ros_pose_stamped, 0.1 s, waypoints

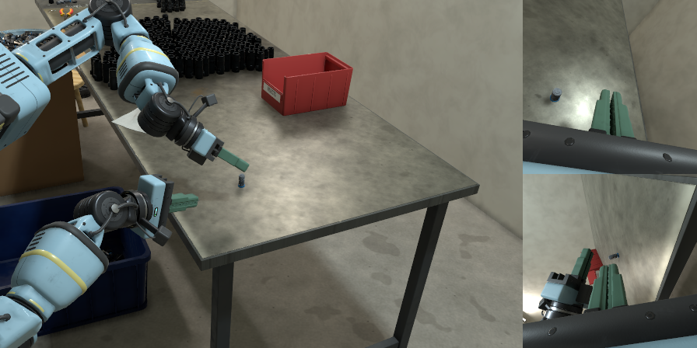R 530 264 80, 44 85 -29, -8 -28 -96, 0. L 586 413 96, 80 28 -54, 51 -79 34, 3. Camera 912 -612 735, -22 82 -52, 95 30 7
right_pose: {position: {x: 0.5299, y: 0.2643, z: 0.0796}, orientation: {x: -0.786, y: 0.165, z: -0.156, w: 0.575}}
right_gripper: {position: 0.0002}
left_pose: {position: {x: 0.5861, y: 0.4127, z: 0.0959}, orientation: {x: 0.816, y: 0.320, z: 0.480, w: 0.017}}
left_gripper: {position: 0.0033}

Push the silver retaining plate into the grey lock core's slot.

right_pose: {position: {x: 0.5291, y: 0.2647, z: 0.0793}, orientation: {x: -0.786, y: 0.164, z: -0.157, w: 0.575}}
right_gripper: {position: 0.0000}
left_pose: {position: {x: 0.5879, y: 0.4201, z: 0.0979}, orientation: {x: 0.850, y: 0.265, z: 0.453, w: -0.047}}
left_gripper: {position: 0.0300}
